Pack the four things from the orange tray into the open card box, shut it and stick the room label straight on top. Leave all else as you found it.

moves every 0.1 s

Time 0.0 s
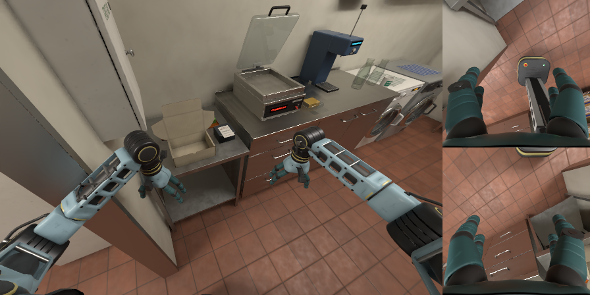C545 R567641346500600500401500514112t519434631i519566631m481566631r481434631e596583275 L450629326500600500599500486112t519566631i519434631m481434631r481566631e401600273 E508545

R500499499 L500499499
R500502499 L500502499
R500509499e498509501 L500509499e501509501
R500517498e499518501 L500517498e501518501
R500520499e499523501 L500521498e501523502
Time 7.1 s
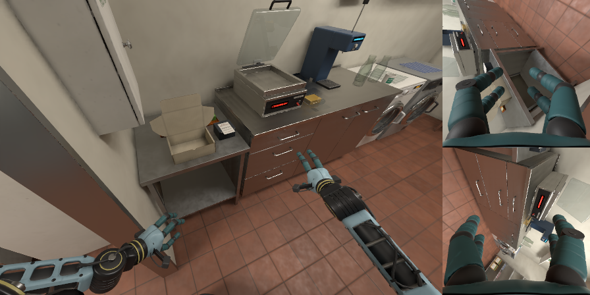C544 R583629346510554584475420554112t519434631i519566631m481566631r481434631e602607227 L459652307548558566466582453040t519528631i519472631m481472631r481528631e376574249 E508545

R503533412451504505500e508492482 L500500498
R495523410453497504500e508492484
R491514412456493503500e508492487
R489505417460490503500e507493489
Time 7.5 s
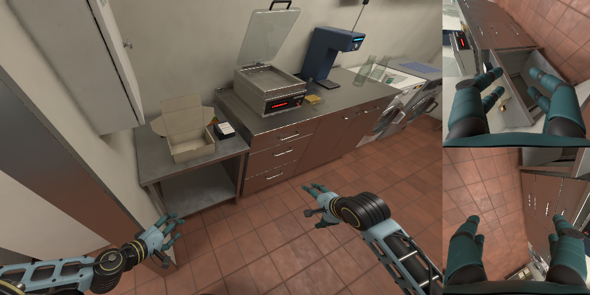C544 R583640315506590544478458588112t519434631i519566631m481566631r481434631e605604220 L459652307548558566466582453040t519528631i519472631m481472631r481528631e376574249 E508545

R490499425465489502500e506493492 L500499499
R492495435471489502500e505494493
R495493447476490501500e504495496
R497493461482492501500e503497498
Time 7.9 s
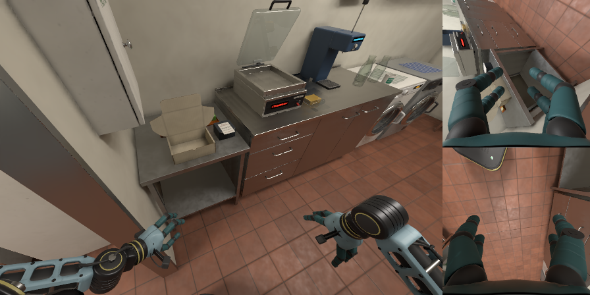C544 R580639292500599511467490594112t519434631i519566631m481566631r481434631e607602217 L459652307548558566466582453040t519528631i519472631m481472631r481528631e376574249 E508545

R498495475488495500500
R499497487
R500499495497499500500
hold
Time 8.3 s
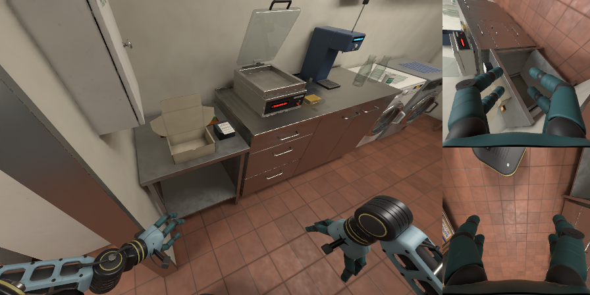C544 R579638285500600500463500593112t519434631i519566631m481566631r481434631e607601216 L459652307548558566466582453040t519528631i519472631m481472631r481528631e376574249 E508545

R500500499
hold
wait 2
R500499498
hold
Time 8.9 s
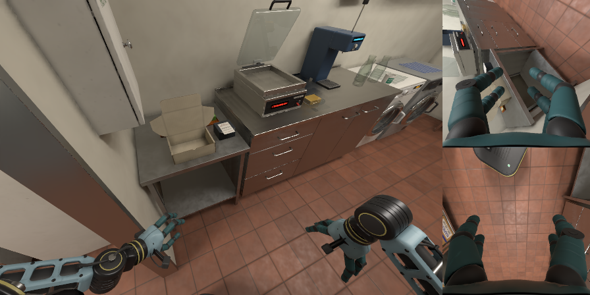C544 R579638285500600500462500593112t519434631i519566631m481566631r481434631e607601217 L459652306548558566466582453040t519528631i519472631m481472631r481528631e376574249 E508545

hold
hold
hold
B501499503
B504496509
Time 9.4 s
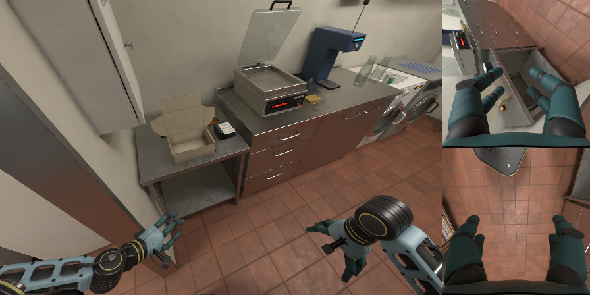C544 R579638285500600500462500593112t519434631i519566631m481566631r481434631e608601216 L459652307548558566466582453040t519528631i519472631m481472631r481528631e376574250 E508545

R500500499 B508492516
B511488523
B514485529
B517482536
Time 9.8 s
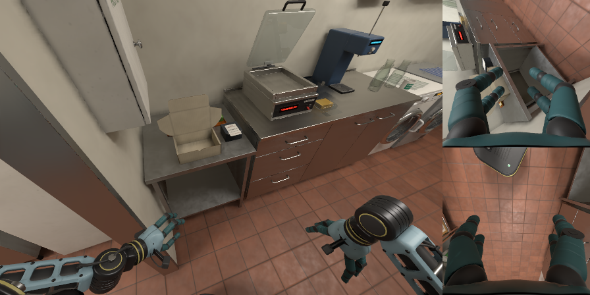C544 R579638285500600500462500593112t519434631i519566631m481566631r481434631e607601215 L459652307548558566466582453040t519528631i519472631m481472631r481528631e375574250 E508545

B521479543
B524477549
B526474554
B529472560
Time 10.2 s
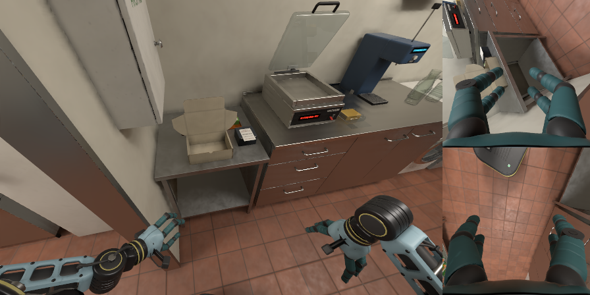C544 R579638285500600500462500593112t519434631i519566631m481566631r481434631e606601213 L460652307548558566466582453040t519528631i519472631m481472631r481528631e375574251 E508545

B532469565
B535467570
B536465574
B538464578
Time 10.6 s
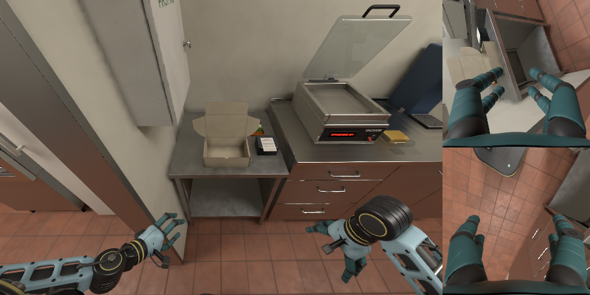C544 R579638285500600500462500593112t519434631i519566631m481566631r481434631e605601212 L459652307548558566466582453040t519528631i519472631m481472631r481528631e374574251 E508545

B540462581
B542461584
B543460586
B544459587
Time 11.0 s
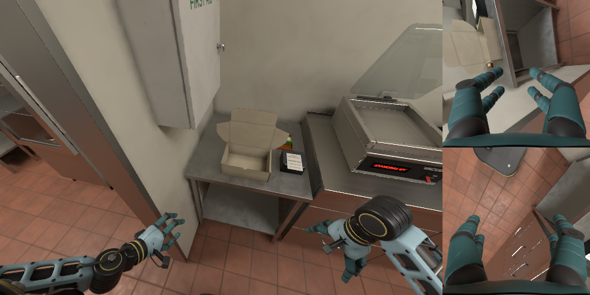C544 R579638285500600500462500593112t519434631i519566631m481566631r481434631e605601212 L459652307548558566466582453040t519528631i519472631m481472631r481528631e374574252 E508545

B544459588
B544459589
B544459589
B544459588
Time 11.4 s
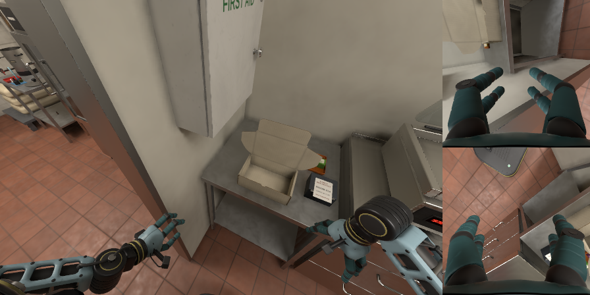C544 R579638285500600500462500593112t519434631i519566631m481566631r481434631e604601212 L459652307548558566466582453040t519528631i519472631m481472631r481528631e374574252 E508545

B544460587
B543460585
B541461583
B539463580
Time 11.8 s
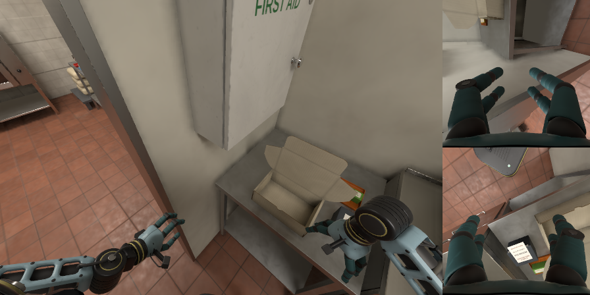C544 R579638285500600500462500593112t519434631i519566631m481566631r481434631e604601212 L459652306548558566466582453040t519528631i519472631m481472631r481528631e374574251 E508545

B538465576
B536466572
B533468568
B531470564
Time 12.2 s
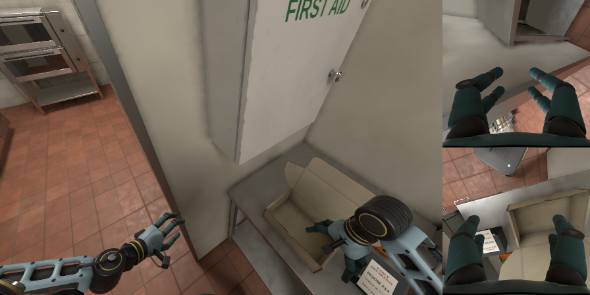C544 R579638285500600500462500593112t519434631i519566631m481566631r481434631e605601212 L459652306548558566466582453040t519528631i519472631m481472631r481528631e374574250 E508545

B528472558
B525475552
B522478546
B520480541
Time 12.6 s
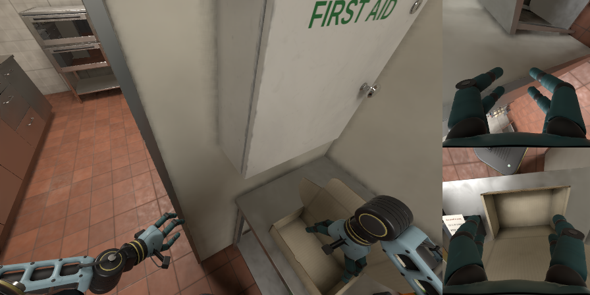C544 R579638285500600500462500593112t519434631i519566631m481566631r481434631e606601214 L459652306548558566466582453040t519528631i519472631m481472631r481528631e375574250 E508545

B516483534
B513487527
B510490520
B506493514
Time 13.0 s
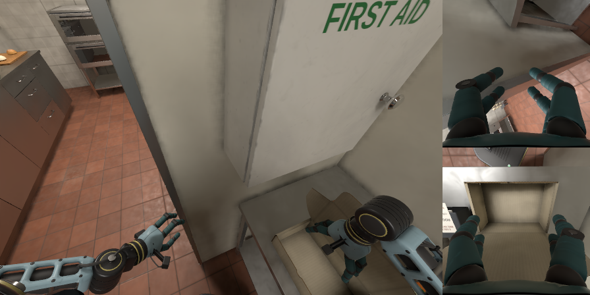C544 R579638284500600500462500593112t519434631i519566631m481566631r481434631e607601215 L459652306548558566466582453040t519528631i519472631m481472631r481528631e375574249 E508545

hold
hold
hold
hold
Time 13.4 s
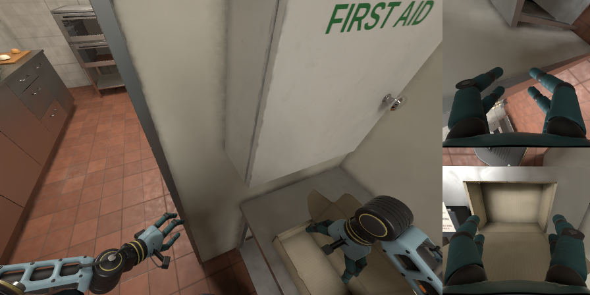C544 R579638285500600500462500593112t519434631i519566631m481566631r481434631e608601217 L459652307548558566466582453040t519528631i519472631m481472631r481528631e376574249 E508545

hold
hold
hold
hold
hold
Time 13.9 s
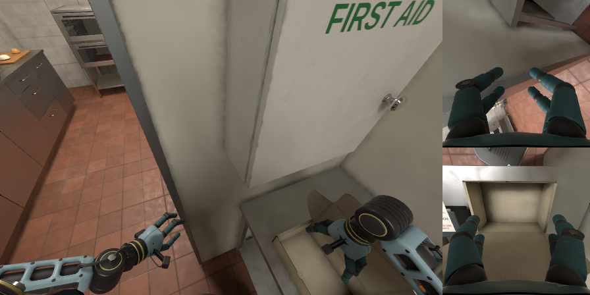C544 R579638285500600500462500593112t519434631i519566631m481566631r481434631e607601216 L459652306548558566466582453040t519528631i519472631m481472631r481528631e376574249 E508545

E495501
E474504
E442509
E409513
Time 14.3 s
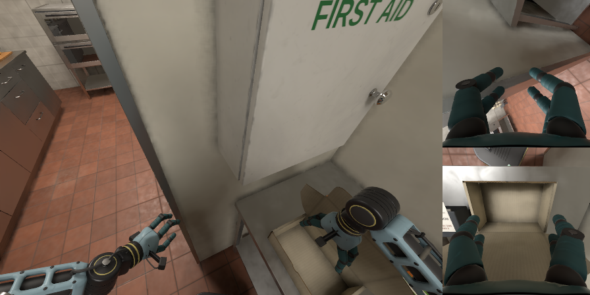C545 R574637291500600500455500589112t519434631i519566631m481566631r481434631e608601226 L453652303542558570470582450040t519528631i519472631m481472631r481528631e375574239 E503545

E387517
E382517
E397516
E429511
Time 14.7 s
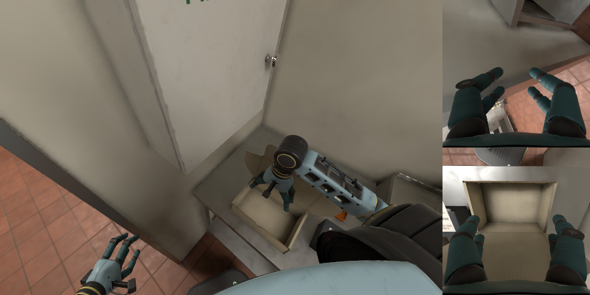C549 R539636319500600500420500559112t519434631i519566631m481566631r481434631e599600276 L425650275506558581496582442040t519528631i519472631m481472631r481528631e384572183 E476549

hold
hold
hold
hold
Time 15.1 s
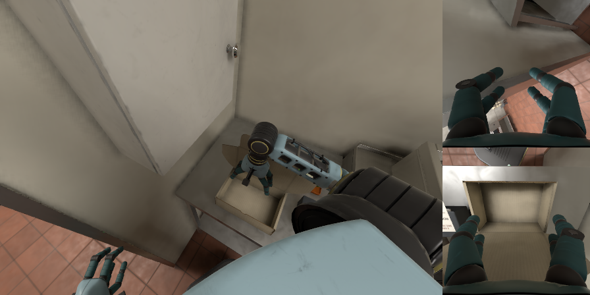C550 R527636324500600500412500548112t519434631i519566631m481566631r481434631e592599289 L420650266496558582503582442040t519528631i519472631m481472631r481528631e392572168 E469550

hold
hold
R515504493500496500500t500502500i500498500m500498500r500502500e520482494
R529510485500491500500t500512500i500488500m500488500r500512500e535470481
R545516477500486500500t500512500e544463461
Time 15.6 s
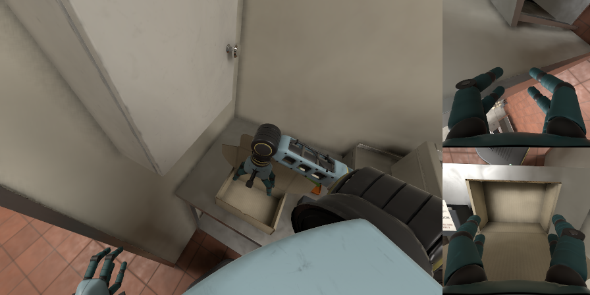C550 R531637322500600500411500545109t519438631i519563631m481563631r481437631e598595286 L420650265496558581503582442040t519528631i519472631m481472631r481528631e392572168 E469550

R553520473500483501500t500511500i500489500m500489500r500511500e536471440
R558522472500481500500t500511500i500489500m500489500r500511500e527475427
R560523473501480499500t500511500i500489500m500489500r500511500e513482417
R561523473501480498500t500503500i500495500m500495500r500505500e499486414
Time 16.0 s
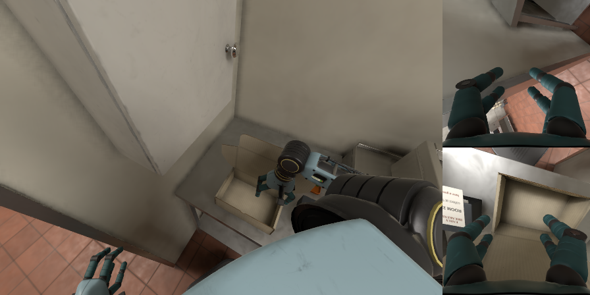C550 R549644313498600500403498524080t519453631i519549632m481549632r481451632e607586264 L420650266495558582503582442040t519528631i519472631m481472631r481528631e391572168 E469550

R561523473501481498500t500514499i500477499m500477499r500523499e487490415
R562524472500481498500t500502500i500497500m500497500r500503500e478492422
R562524473500481498500t500516499i500478498m500478498r500522498e469497430
R562524474500480499500t500496500i500506500m500506500r500494500e464502442
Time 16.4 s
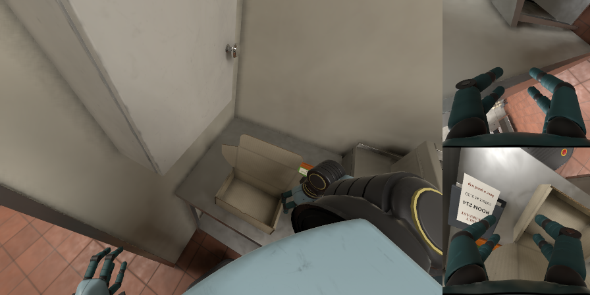C550 R570652305499600500400499501059t519461631i519537632m481537632r481464632e601582236 L420650266495558582503582442040t519528631i519472631m481472631r481528631e391572169 E469550

R561523478500479499500e466506457
R561520491500478499500i500511500m500511500r500489500e475513478
R558516506500477499500e484521499
R553509527500477499500e493531521
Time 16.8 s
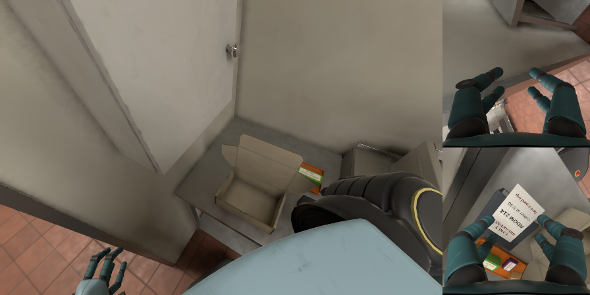C550 R591659301499600500403499475068t519457631i519542631m481542631r481458631e592586227 L420650266495558582503582443040t519528631i519472631m481472631r481528631e392572169 E469550

R546503542500478499500e500535538
R537497554500479499500e511527550
R530491560500479499500e521514557
R521483563500479499500
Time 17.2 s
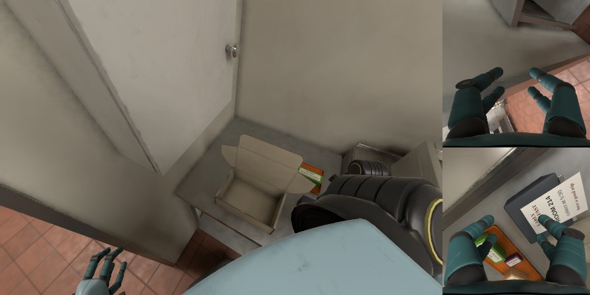C550 R606659316500600500413500451069t519457631i519543631m481543631r481457631e595595241 L420650266495558582503582442040t519528631i519472631m481472631r481528631e391572168 E469550

R513476563501479500500
R504469562501479500500
R497464559501479500500
R492460557501480499500e516479554
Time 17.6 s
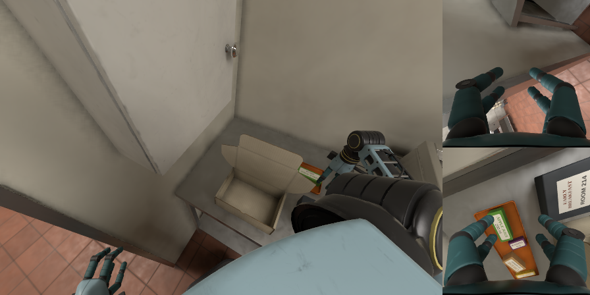C550 R609649337499600500428499431069t519457631i519543631m481543631r481457631e603592261 L420650266495558582503582442040t519528631i519472631m481472631r481528631e391572168 E469550

R489458553500481499500
R489462547500483500500
R491468539500486500500
R494479524501491500500
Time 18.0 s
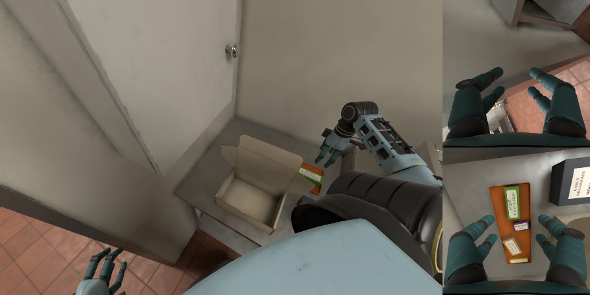C550 R606637354500600499444499417069t519457631i519543631m481543631r481457631e607584278 L420650265495558582503582442040t519528631i519472631m481472631r481528631e391572168 E469550

R497489511
hold
hold
hold
